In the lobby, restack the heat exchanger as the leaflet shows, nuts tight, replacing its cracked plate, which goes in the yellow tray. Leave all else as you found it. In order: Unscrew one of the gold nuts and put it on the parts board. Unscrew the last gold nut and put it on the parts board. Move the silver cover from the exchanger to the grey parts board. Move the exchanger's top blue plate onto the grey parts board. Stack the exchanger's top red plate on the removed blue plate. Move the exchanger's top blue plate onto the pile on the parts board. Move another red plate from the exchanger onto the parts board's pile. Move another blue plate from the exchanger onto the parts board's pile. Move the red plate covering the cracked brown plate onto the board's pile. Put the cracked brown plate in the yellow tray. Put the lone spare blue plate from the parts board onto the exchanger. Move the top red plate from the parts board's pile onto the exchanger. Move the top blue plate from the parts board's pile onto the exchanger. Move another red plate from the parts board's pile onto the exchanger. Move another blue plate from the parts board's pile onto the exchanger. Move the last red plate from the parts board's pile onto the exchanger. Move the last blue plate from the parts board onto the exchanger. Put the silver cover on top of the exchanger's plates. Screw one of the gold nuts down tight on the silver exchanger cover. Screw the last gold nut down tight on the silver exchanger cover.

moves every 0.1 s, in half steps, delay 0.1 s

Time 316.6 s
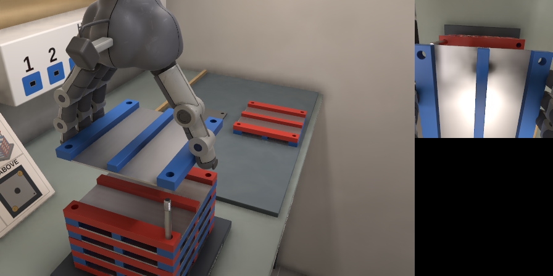C531 R481561351498600501406498535152t500405674i530584678m500583677r470583678e575460362

R500512496
R502502500
Ri500483504
hold
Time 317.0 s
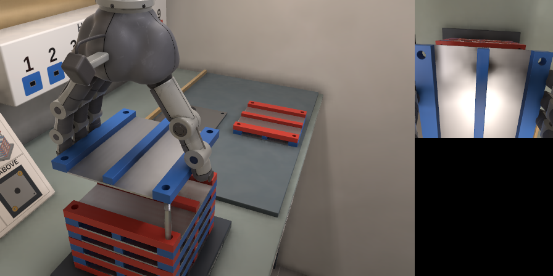C531 R481563350498600501406497535152t500405674i530584678m500583677r470583678e575461362

hold
R502500500498498498500
R502504500
R500506500
R502508500
